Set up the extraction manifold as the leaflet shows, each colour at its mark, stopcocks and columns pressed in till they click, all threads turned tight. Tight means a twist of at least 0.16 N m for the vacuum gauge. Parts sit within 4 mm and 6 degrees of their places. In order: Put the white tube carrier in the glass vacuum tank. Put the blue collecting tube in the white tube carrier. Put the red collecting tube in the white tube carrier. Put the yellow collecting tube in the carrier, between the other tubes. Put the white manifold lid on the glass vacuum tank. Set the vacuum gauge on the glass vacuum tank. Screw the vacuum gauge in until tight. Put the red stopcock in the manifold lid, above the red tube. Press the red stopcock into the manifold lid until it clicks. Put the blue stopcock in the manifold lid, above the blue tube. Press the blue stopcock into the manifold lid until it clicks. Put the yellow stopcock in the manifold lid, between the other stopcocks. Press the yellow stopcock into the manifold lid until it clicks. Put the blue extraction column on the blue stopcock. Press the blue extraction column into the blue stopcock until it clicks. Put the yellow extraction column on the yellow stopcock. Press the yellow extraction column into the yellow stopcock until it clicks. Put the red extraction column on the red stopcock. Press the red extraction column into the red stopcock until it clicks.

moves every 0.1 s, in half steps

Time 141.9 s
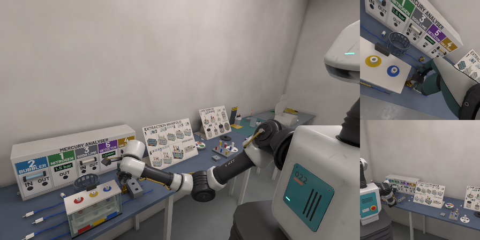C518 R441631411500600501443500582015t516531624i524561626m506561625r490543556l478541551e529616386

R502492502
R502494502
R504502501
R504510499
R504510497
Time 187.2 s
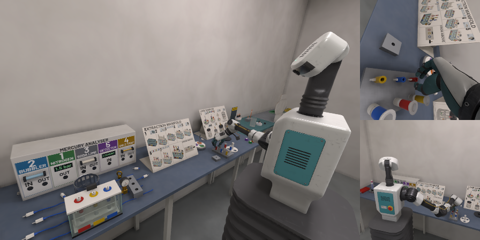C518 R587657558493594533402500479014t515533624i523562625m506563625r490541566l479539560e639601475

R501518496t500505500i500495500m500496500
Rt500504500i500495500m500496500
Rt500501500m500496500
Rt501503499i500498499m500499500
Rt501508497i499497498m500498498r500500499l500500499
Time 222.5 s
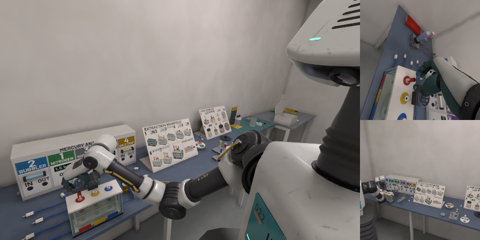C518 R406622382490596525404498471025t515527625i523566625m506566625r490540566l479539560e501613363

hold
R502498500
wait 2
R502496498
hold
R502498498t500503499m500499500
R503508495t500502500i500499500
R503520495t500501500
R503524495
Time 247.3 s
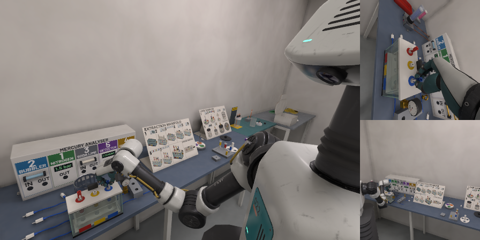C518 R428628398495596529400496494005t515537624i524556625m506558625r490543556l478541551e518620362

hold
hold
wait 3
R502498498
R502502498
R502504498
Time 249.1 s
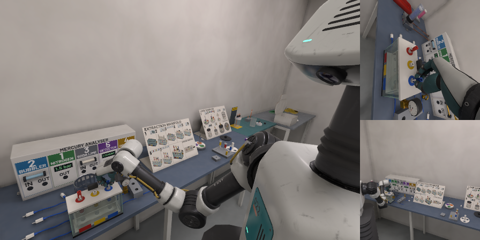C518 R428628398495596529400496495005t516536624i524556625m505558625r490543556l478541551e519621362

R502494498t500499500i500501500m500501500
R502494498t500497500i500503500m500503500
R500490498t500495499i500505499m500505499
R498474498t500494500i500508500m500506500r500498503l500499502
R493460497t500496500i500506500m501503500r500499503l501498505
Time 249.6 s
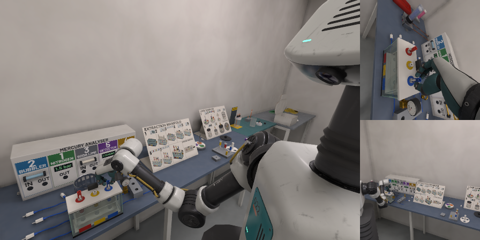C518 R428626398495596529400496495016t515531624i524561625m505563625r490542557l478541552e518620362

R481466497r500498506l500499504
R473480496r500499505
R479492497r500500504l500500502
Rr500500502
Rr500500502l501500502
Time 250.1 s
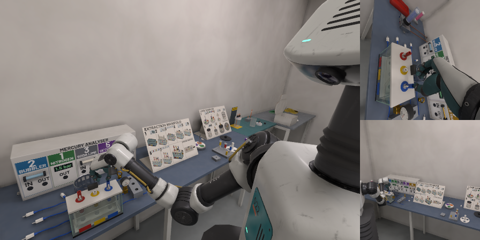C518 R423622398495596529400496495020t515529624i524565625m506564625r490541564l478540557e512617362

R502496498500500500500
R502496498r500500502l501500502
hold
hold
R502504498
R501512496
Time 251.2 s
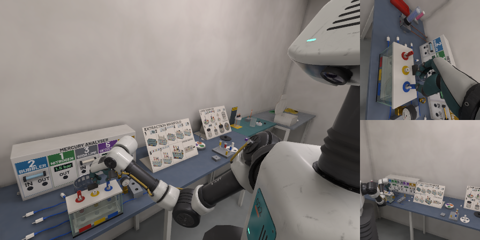C518 R423625397494595530400495495018t511532623i524565625m506564626r490541566l479540559e513618361

R500540498t506497502
Rt508496502
R500538500t510495502
Rt512495503
Rt513494503
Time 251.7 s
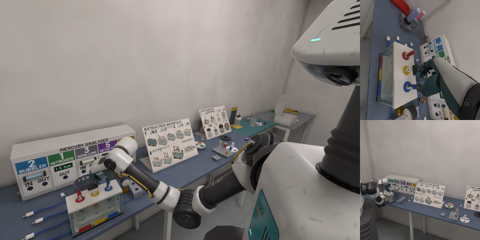C518 R423625397494595530400495496018t509532623i524565625m506564626r490541566l479540559e513618360

Rt515494503
Rt516494502
Rt516493502
Rt517493502
Rt518493502
Rt519492502
Rt519492502
R501544496t520492502
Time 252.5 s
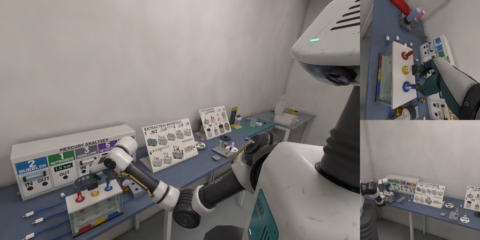C518 R423625398494595531400495496019t512531623i524565625m506564626r490541566l479540559e512618360

R503550493
R503552491t521491502
hold
Rt523490502
hold
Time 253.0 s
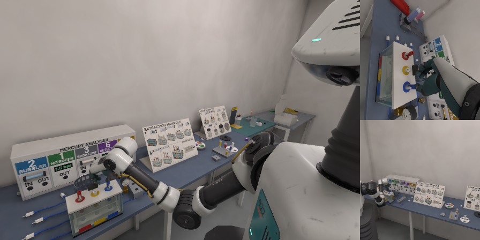C518 R423625397494595532400495495019t511531624i524565625m506564626r490541566l479540559e512618360

Rt525490502
R503548495
R504534497
R504516501t525489501m500501499
R504498501t523488501m500501500
R508486501t518488501m500501500
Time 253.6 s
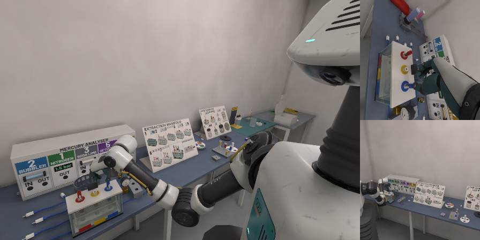C518 R423623399495595530400496495020t520530625i524565625m506565625r490541566l479540559e512617361

R523486494t514488500
R539492492t507490500
R535498490t502490501
Rt499487502
Rt494493502
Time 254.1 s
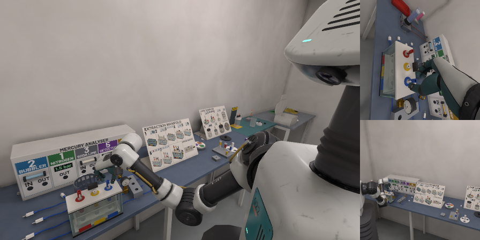C518 R428622398495596529400496495030t529521625i524565625m506565625r490541566l479540559e516619363

Rt489505500
Rt488509499
hold
hold
hold
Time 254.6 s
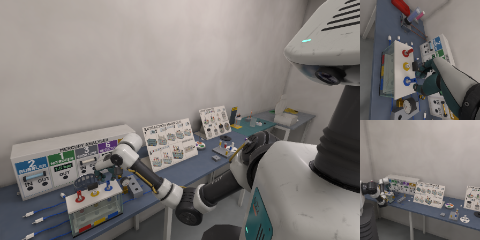C518 R428622398495596529400496495023t516528625i524565625m506565625r490541566l479540559e516619363

hold
hold
hold
hold
hold
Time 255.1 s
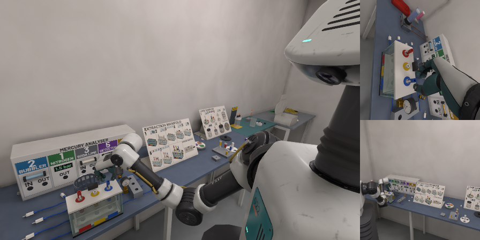C518 R428622398495596529400496495022t515528625i524565625m506565625r490541566l479540559e516619363

hold
hold
R504510497
R504522499
R502526500
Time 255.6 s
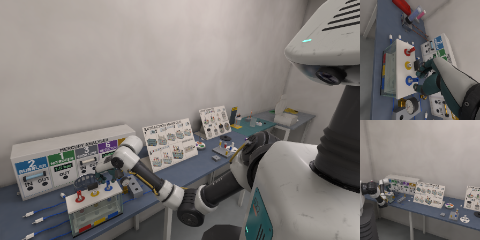C518 R428625398495596529400496495022t515528625i524565625m506565625r490541566l479540559e517620363

R502520498t500506499i500496500m500495500
R501512496
R502506498t500505500i500495500m500495500
R502500498t499503500i500495500m500495500
R502498498t499503500i500495500m500495500
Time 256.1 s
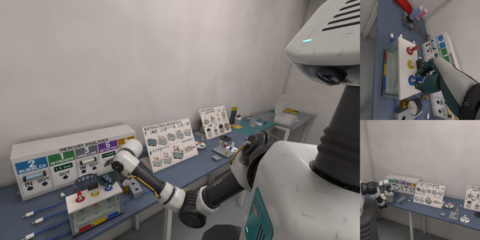C518 R428628398495596529400496495010t515534624i524559626m506559626r490541566l479540559e519621362

Rt500504500i499500500m500499500
Rt500504500
Rt500503499i499497499m500496498r500500499
Rt501506497i499493498m500494497r500500498l500500498
R500494498t501510496i499491498m499492497r500500497
R502490498i499493498r500500497l501500497
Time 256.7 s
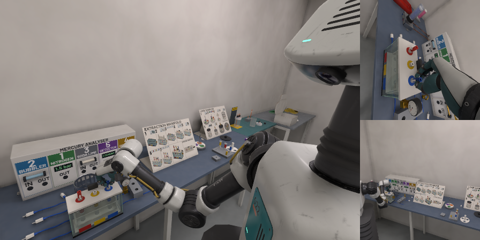C518 R428628398495596529400496495006t515536624i524557625m506557625r490541564l479540558e519620362

Rr500500497
R502492498r500500497l501501498
Rr500500497l500500498
hold
Rr500500497l500500498
hold
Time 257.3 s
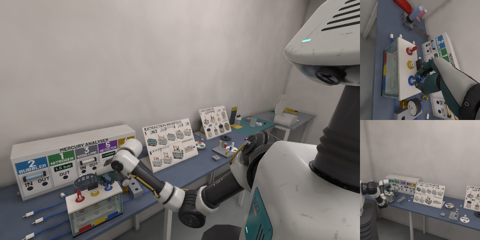C518 R428628398495596529400496495006t515536624i524557625m506557626r490540559l479540553e518620362

Rt500510497r500501497l500501498
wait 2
R504496497r500501499l500501499
R504498497t500508497i499496498m500496498
Rt500502499i500499499m500499499
Rt500499500i500501500m500501500r500499501l500499501
Rt500497500i500503500m500503500
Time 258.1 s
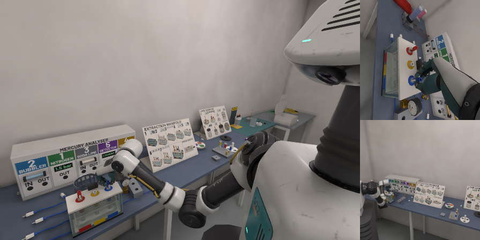C518 R428628398495596529400496495009t515535624i524559625m506559626r490541557l478541552e519620362

Rt500495500i500505500m500505500
Rt500494500i499506500m500506499r500500502l501499503
Rt500496500r500501504
Ri500502500m500502500r500500504
Rl500500502
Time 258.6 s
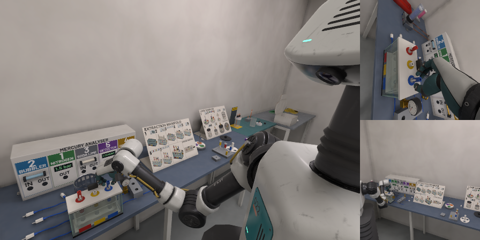C518 R428628398495596529400496495021t515529624i524565625m506565625r490541562l479540555e519620362

Rr500500502
Rr500500502l500500502
hold
Rr499500502l500500502
Rr499500502
R502480498r500500502
R502450498l501500501
R509440519498494500500t500499501r500499501
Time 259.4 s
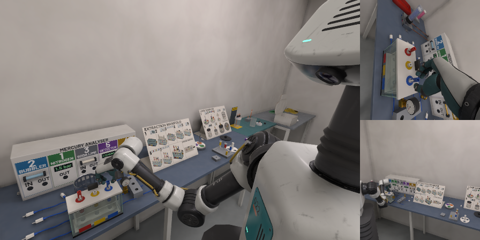C518 R428624398495596529400496495021t515529624i524565625m506565625r490541566l478540559e517619363

R524458551496482499500
R537490579495472497500l500499501
R543520590499470496500
R550538587505470493500
R561542575509470492500
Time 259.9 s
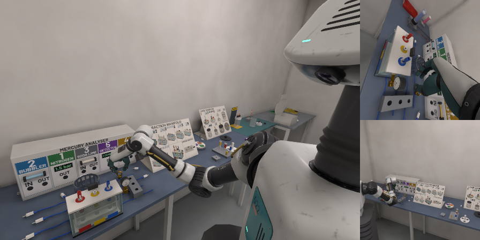C518 R437624417492596527404500474022t515528625i524565625m506565625r490540566l479539560e531611389

R566536568507472495500
R568530568503474495500
R561520563499480496500
R546512547498486498500
R528504526498490500500
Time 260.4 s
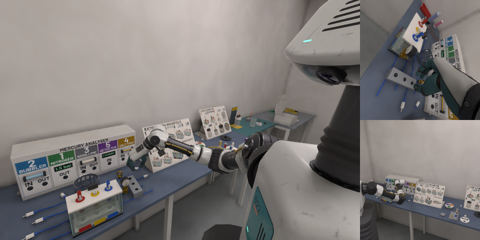C518 R452631434490596528411504455022t515528625i524565625m506565625r490540566l479539560e551597407

R511500508
hold
hold
hold
hold
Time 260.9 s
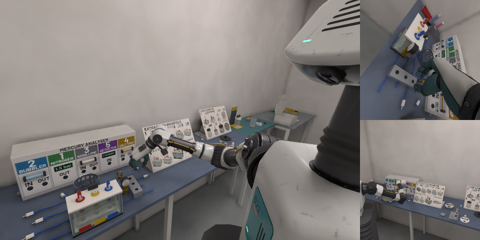C518 R453632435490596527412504453022t515528625i524565625m506565625r490540566l479539560e552595409

hold
hold
R500498498
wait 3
B499499500
B498496498
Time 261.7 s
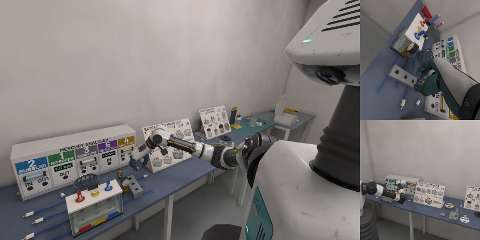C518 R453632436490596527412504453022t515528625i524565625m506565625r490540566l479539560e552595409

B496493496
B494490494
B492487493
B490483491
B488479489
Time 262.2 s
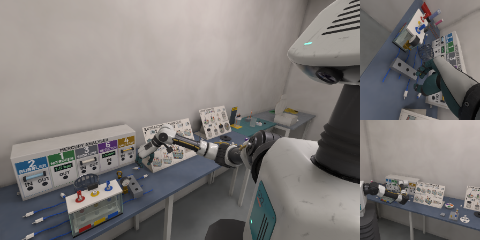C518 R461632443490596527411504455022t515528625i524565625m506565625r490540566l479539560e560595414

B487477488
B485474486
B484472485
B482470484
B480468483
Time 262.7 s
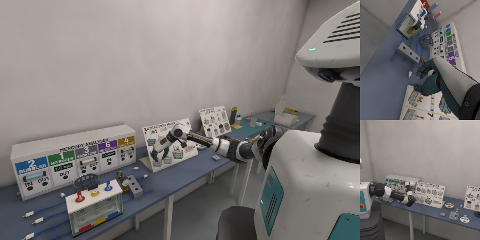C518 R480632460492596528409504459022t515528625i524565625m506565625r490540566l479539560e577595425

B479465481
B479464480
B478463480
B478463480
B478462480
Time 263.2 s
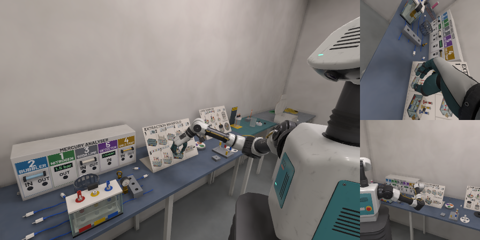C518 R508632481494596528406504466022t515528625i524565625m506565625r490540566l479539560e601595440

B477461479
B477462479
B477463480
B478463480
B479464481
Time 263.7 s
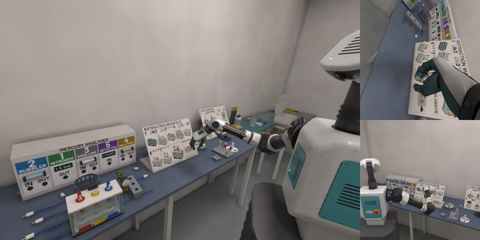C518 R539632501496596529404504473022t515528625i524565625m506565625r490540566l479539560e629595453

B480466482
B480467482
B482469483
B483472485
B485474486
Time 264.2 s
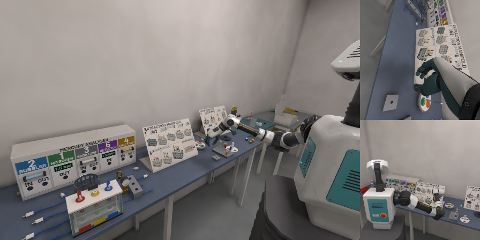C518 R565632516498596529402504480022t515528625i524565625m506565625r490540566l479539560e652595462

B486477487
B488480489
B490483491
B492487493
B494490495
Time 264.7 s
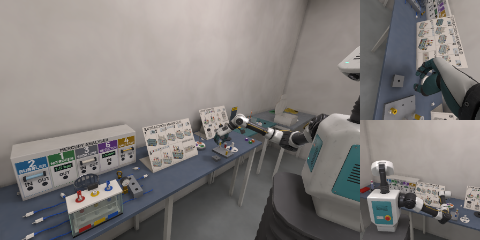C518 R582632524499596529401504484022t515528625i524565625m506565625r490540566l479539560e667595467

B496493496
hold
hold
hold
hold
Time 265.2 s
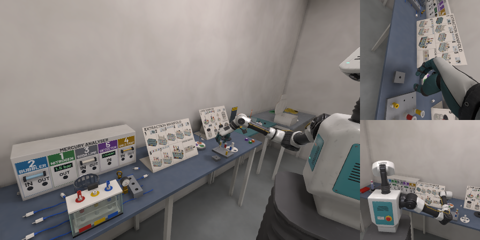C518 R585632526499596529401504484022t515528625i524565625m506565625r490540566l479539560e669595468

hold
hold
R523500515502498502500
R546504533503496504500
R566510546505494505500
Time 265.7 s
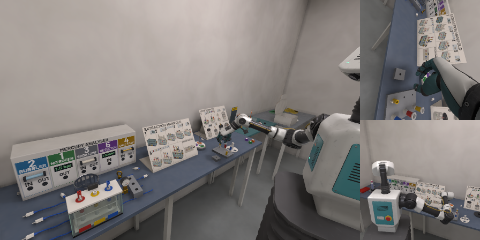C518 R589633529498595530402503483022t515528625i524565625m506565625r490540566l479539560e673591469

R573512551505494505500
R565518542505494505500
R549524531505496503500
R526530512
R508530501
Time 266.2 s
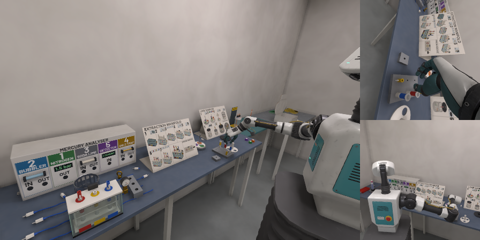C518 R603639539493594533402500479022t515528625i524565625m506565625r490540566l479539560e681581471

R499518496
hold
hold
hold
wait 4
R497496496500500502500
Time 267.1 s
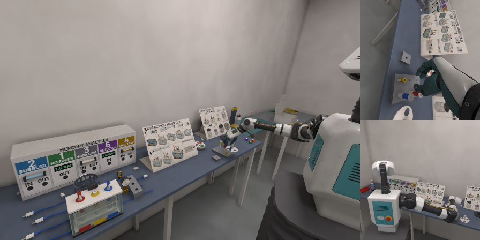C518 R603642539493594533402500479022t515528625i524565625m506565625r490540566l479539560e681583470

hold
R499496496
R499496496
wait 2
R501526496500500498500
R504556497
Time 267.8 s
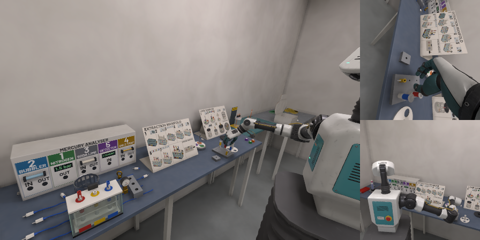C518 R603643539493594533402500479022t515528625i524565625m506565625r490540566l479539560e680584470

R502572498
R500566498t500507500i500495500m501495500
R499552496
R499538496t500507500i500495500m500495500
R500518498t500506500i500495500m500495500
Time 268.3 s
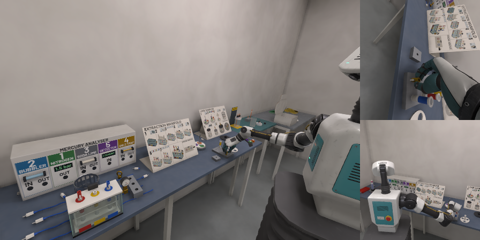C518 R603659539493594533402500479010t515535625i524560625m507560625r490540566l479539560e673596466

Rt500506500i500495500m500494500
Rt500501499i500494500m500500499
Rt501507497i499498499m500498498l500500499
Rt501512496i499498498m499496497r500501498l500501498
Rt502513496i498497498m499494498r500500497l501500497
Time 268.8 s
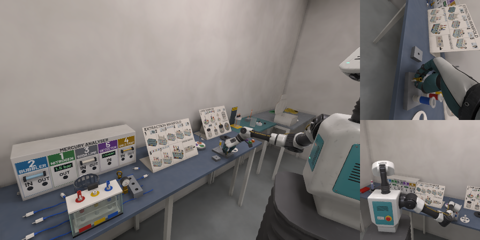C518 R603660539493594533402500479007t515537625i524557626m506559625r490540566l478539559e673597465

Rt501510497m500495498r500500497l501501497
Rm500495498r500500497
Rr500500497l501501498
R500492498r500500497l500500498
R500484498r500500497l500500498
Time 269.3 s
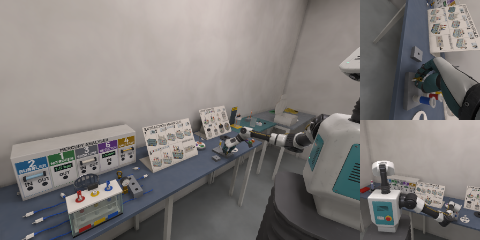C518 R603660539493594533402500479006t515537624i523558626m506559625r490540560l479540554e673596466

R500474498i499495498m500494498r500501497l500500498
R500464498r500501497l500501498
R499466496l500501498
hold
Rt500510497r500501499l500501499
